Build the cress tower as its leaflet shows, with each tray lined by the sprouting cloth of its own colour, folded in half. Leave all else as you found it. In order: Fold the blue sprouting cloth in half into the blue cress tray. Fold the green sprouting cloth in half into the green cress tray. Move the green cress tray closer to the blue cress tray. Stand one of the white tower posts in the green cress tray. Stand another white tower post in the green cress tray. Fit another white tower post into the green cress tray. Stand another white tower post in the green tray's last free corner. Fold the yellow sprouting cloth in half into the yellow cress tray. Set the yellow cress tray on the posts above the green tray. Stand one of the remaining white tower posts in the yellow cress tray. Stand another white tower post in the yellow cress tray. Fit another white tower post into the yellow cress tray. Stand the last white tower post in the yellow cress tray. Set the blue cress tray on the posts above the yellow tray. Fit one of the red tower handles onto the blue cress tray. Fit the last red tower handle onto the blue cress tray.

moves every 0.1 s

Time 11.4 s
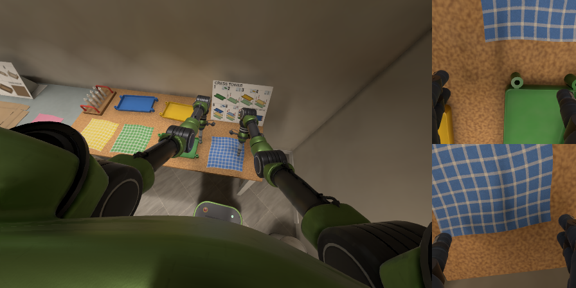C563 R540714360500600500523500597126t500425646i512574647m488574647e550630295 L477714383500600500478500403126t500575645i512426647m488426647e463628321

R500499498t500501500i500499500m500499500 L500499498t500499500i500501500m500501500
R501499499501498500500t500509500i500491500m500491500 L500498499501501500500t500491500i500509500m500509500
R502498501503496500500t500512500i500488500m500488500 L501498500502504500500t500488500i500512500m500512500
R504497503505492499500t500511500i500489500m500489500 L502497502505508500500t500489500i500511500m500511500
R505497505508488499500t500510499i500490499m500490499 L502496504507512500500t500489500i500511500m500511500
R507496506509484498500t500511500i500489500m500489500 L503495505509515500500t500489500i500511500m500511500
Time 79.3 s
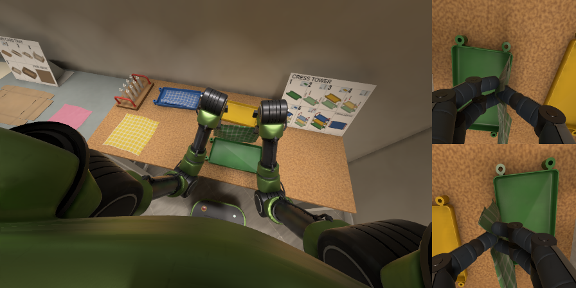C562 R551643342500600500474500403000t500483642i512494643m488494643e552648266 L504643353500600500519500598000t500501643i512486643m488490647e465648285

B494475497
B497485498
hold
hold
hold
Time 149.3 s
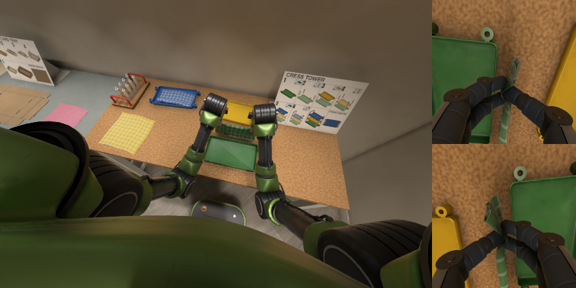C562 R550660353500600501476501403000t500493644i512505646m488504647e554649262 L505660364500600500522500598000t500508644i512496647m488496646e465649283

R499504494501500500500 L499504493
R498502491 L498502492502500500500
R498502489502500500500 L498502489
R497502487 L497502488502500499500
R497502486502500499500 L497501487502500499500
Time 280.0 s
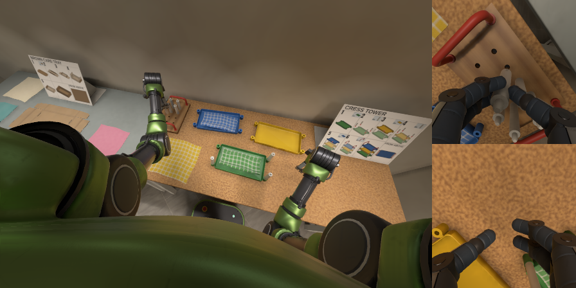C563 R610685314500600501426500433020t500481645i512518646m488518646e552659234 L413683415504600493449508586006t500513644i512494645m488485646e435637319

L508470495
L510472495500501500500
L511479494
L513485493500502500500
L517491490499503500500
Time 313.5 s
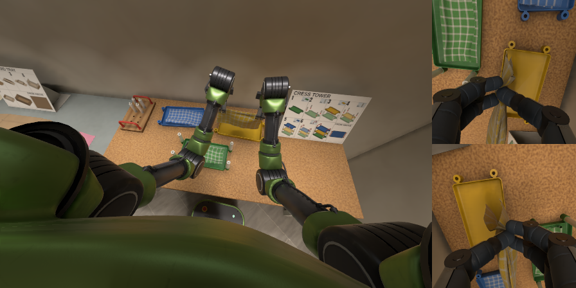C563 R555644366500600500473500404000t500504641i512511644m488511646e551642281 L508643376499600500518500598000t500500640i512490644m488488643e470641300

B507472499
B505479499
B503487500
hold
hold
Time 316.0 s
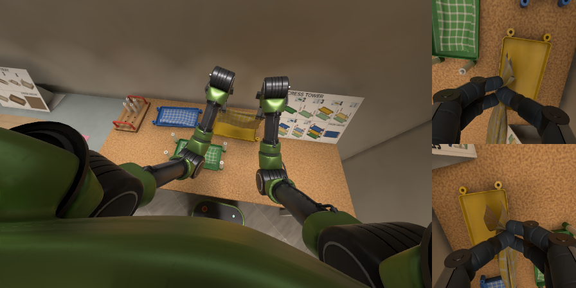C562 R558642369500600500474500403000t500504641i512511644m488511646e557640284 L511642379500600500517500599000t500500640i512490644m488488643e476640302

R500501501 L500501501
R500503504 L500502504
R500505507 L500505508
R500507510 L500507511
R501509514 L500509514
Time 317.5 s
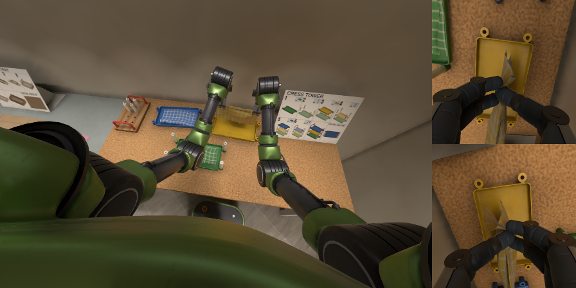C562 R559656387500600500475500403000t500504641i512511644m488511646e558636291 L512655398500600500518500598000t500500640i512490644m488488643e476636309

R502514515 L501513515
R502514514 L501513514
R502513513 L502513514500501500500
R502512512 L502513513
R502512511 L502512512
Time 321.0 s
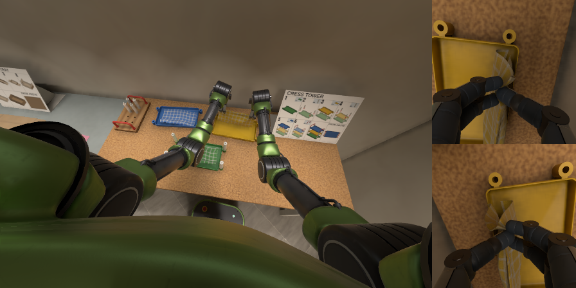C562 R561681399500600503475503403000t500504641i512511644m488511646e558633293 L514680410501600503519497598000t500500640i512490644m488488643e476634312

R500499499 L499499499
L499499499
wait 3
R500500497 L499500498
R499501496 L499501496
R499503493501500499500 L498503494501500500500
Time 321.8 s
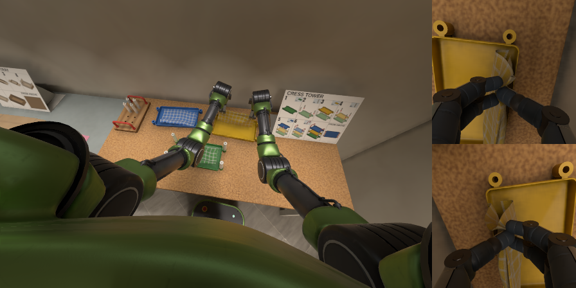C562 R560681399500600503475503403000t500504641i512511644m488511646e558634293 L514681410501600503519497598000t500500640i512490644m488488643e476634311

R498505491 L498505492
R498507490502500499500 L498506490502500500500
R498507490 L498507490
R499507490 L498507490502500499500
R499507490501500500500 L498507491
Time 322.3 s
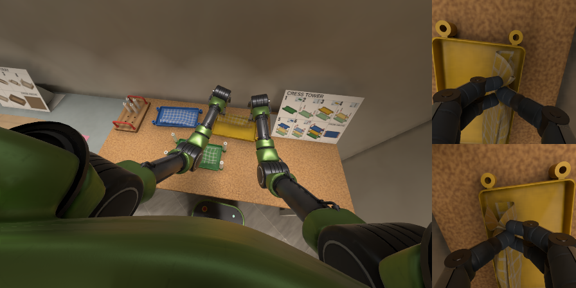C562 R560684396501600505475505403000t500504641i512511644m488511646e558637289 L514683407501600505519495598000t500500640i512490644m488488643e474637308

R499507491502500500500 L497508490502500499500
R498508490 L497507490
R498508491502500499500 L497507490502500500500
R498507491502500499500 L498507491
R499507492 L498506493
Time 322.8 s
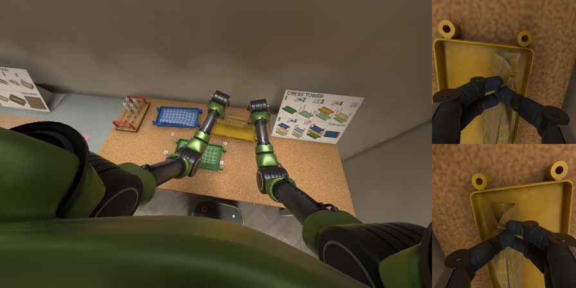C562 R559687392502600507475508403000t500504641i512511644m488511646e558640285 L513686403502600508519492598000t500500640i512490644m488488643e473640303

R499505494 L499505494501500500500
L499503496
hold
hold
R500499498
hold
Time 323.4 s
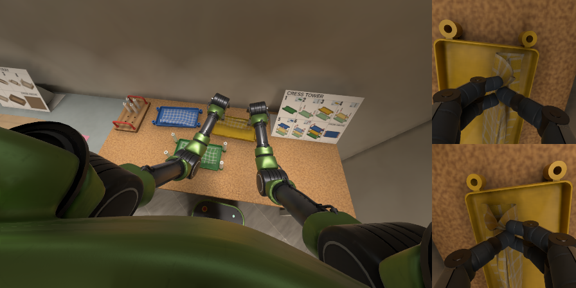C562 R559689391502600508475508404000t500504641i512511644m488511646e558641283 L513688402502600508519491598000t500500640i512490644m488488643e472641302

hold
R500500498501500500500 L499500497
R500502496 L499502496
R499505494 L498505494501500500500
R499507492501500499500 L498507492502500499500
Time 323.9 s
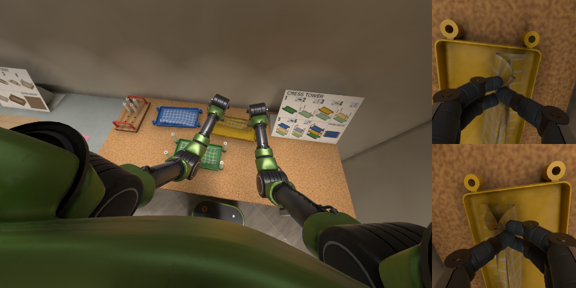C562 R559690390502600509475509404000t500504641i512511644m488511646e558641282 L512689401502600509519491598000t500500640i512490644m488488643e472642301

R498508491502500499500 L497508490
R498510489 L497509489502500499500
R498510488502500500500 L497510489502500500500
R498510489502500500500 L497511489502500500500
R498511488502500499500 L498510489502500500500
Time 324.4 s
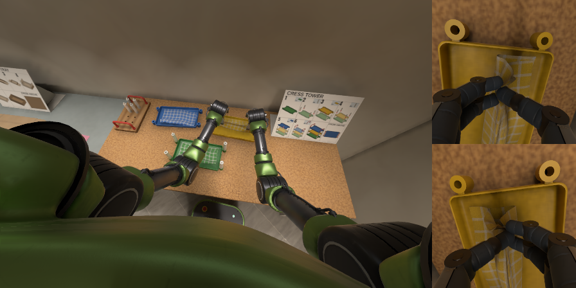C562 R558694386503599511475512404000t500504641i512511644m488511646e558644277 L512693398503599512519488597000t500500640i512490644m488488643e470645296

R498511489502500499500 L497510489502500499500
R497511488502500499500 L497510489502500499500
R498510489503500500500 L497510489502500499500
R498510488 L497511488502500500500
R498510488502500499500 L497510489503500500500
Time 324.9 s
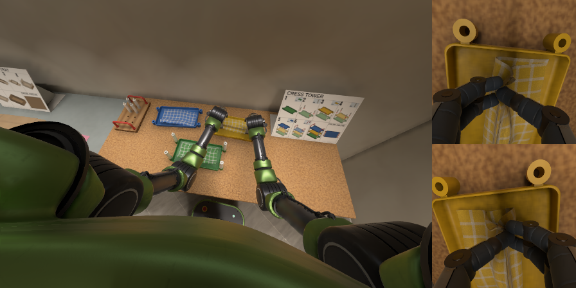C562 R557699382503599515475515404000t500504641i512511644m488511646e557647271 L511698393504599514519485597000t500500640i512490644m488488643e468647291

R498510489502500499500 L497510489
R498509490502500499500 L498509490502500499500
R499507492 L498507491
R499505494 L498505493
R499503495501500500500 L499502496501500500500
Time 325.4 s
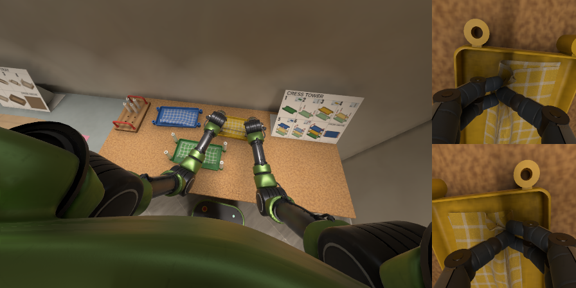C562 R556702379504599516475517405000t500504641i512511644m488511646e557648267 L510701390504599516519483597000t500500640i512490644m488488643e466649286

hold
hold
hold
R500500498 L499500498
R500500497499500500500 L499501497499500500500
R500501496 L499502495
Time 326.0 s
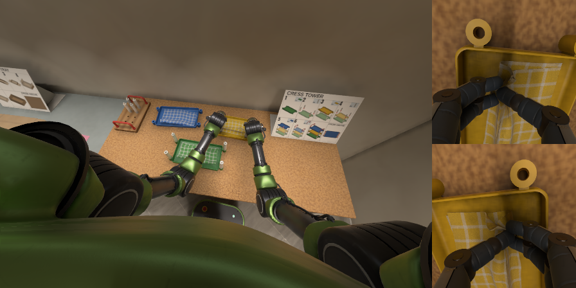C562 R556702378504599517475517405000t500504641i512511644m488511646e557649266 L510702390504599516519483597000t500500640i512490644m488488643e466649286

R499501495498500500500 L499502494498500500500
R499501495 L498502494
R499501495498500500500 L498502494498500501500
R499501495 L498502495
R500501496498500501500 L499502495
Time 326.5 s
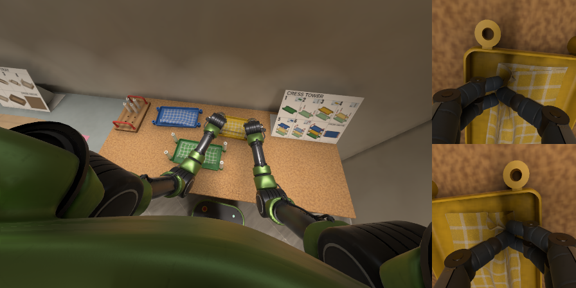C562 R556703377504599514475515404000t500504641i512511644m488511646e557649266 L509703388503599514519485597000t500500640i512490644m488488643e465649285

R500501497
hold
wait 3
Rt500517488i500486493m500478489 Lt500485490i500516492m500514494
R500499499t500500498i500497498m500492495 Lt500500499i500504498m500504499
Rt500479504i500509502m500507500 Lt500519505i500490502m500492503
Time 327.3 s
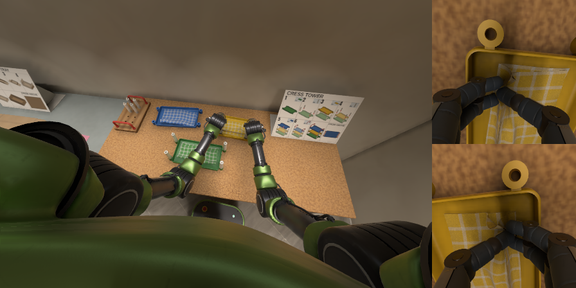C562 R556703377503599513475514404000t500503641i512511644m488511646e557649266 L509703387503599514519486597000t500500640i512490644m488488644e465649285

Rt500473505i500514503m500513501 Lt500525506i500485503m500487503
Rt500471505i500516503m500516502 L500498499t500526506i500484503m500486503
Rt500485502i500514502 Lt500513502
Ri500510501m500507500 Li500493500m500496500
Ri500507501m500504500 Li500495500m500499500
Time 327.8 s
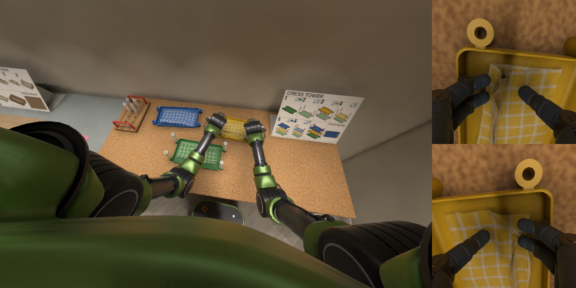C562 R556703377503599513475513404034t500474646i512526647m488525646e557649266 L509703387503599514519486597035t500527646i512475647m488475647e465649285

Rm500501500 Lt500499500i500499500
R500498499m500499500 Li500501500
Ri500501500 L500498499i500502500
R500497499
R500497499i500498500m500499500
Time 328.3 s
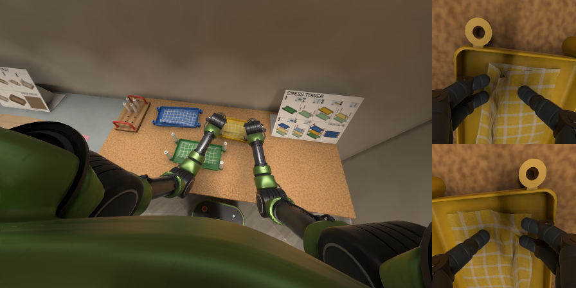C562 R556703377503599513475514404036t500474646i512529647m488525646e557649266 L509703387503599514519486597034t500526646i512475647m488475647e465649285

R500497499i500496500 L499498499
R500497499 L499497499
hold
R500497499
L500498500
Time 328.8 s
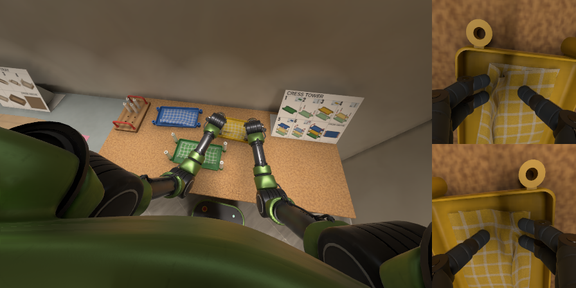C562 R556702377503599513475514404034t500474646i512525647m488525646e557649266 L509702387503599514519486597034t500526646i512475647m488475647e465649285

R499497499 L500497499
R499495499 L500494499
R499491498 L500491498
R500488498 L500488498
R500486498 L500486498
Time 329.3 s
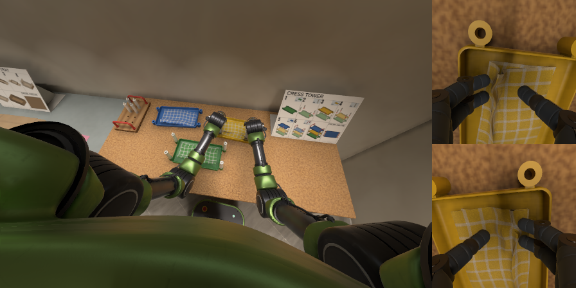C562 R556700376503599513475514404034t500474646i512525647m488525646e557649266 L509700387503599514519486597034t500526646i512475647m488475647e465650284

R500485498 L500485498
R500484498 L500484498
R500484498 L500484498
R500485498 L500485498
R499487498 L500487498
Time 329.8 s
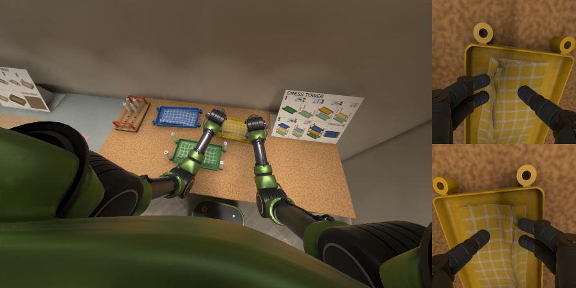C562 R556693376503599513475514404034t500474646i512525647m488525646e557649265 L509693386503599514519486597034t500526646i512475647m488475647e465650285

R499491498 L500491499
R499495499
R500497499 L499498499
hold
hold
L500499499
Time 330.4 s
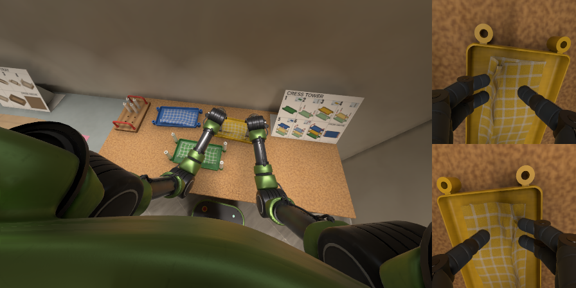C562 R556692376503599513475514404034t500474646i512525647m488525646e557649266 L509692386503599514519486597034t500526646i512475647m488475647e465649285

hold
hold
L501499499
hold
L501499499
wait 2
R502500504t500505500i500494500m500496501 L500500503499500500500t500495500i500505500m500505500
R504501509499500500500 L501501508498500500500
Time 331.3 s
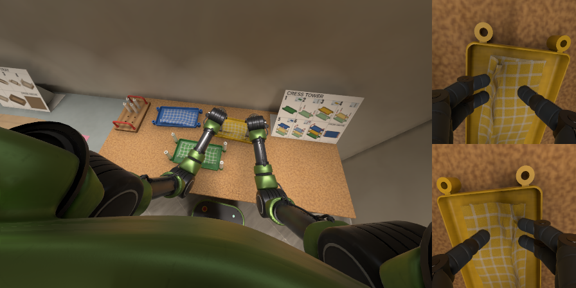C562 R556692376503599513475514404032t500475646i512524647m488524647e557649266 L509692387503599514519486597032t500525646i512476647m488476647e466649285

R507503517498500500500t500505500m500495500 L501503515497500500500i500505500m500505500
R509505522497501500500t500504499i500496499m500496499 L502505520497500501500t500496498i500503499m500503499
R510507524496501501500t500501500i500499500 L502507523496501501500t500490497i500507498m500507498
R510508523496501501500m500499500 L502508522496501501500t500499500i500501500m500501500
R508510519496501501500 L501509518496501501500t500502501
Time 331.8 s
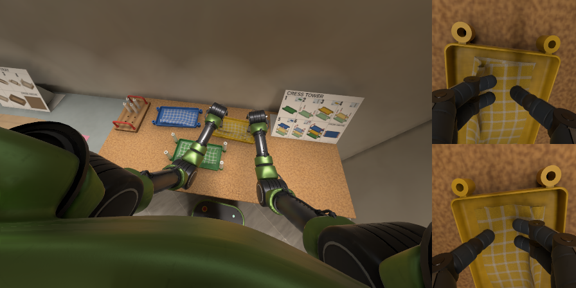C562 R559694384502600509474509404022t500480645i512519647m488519646e558645276 L510694394502600509520491598015t500515644i512483645m488483645e469646294

R506511515496501501500 L501510513496501501500
R503512510496500501500 L501512509496500501500
R502514506495500501500 L501514505495500501500
R501514502495500501500 L501514503496500501500
R500514500496500501500 L500514500496500501500
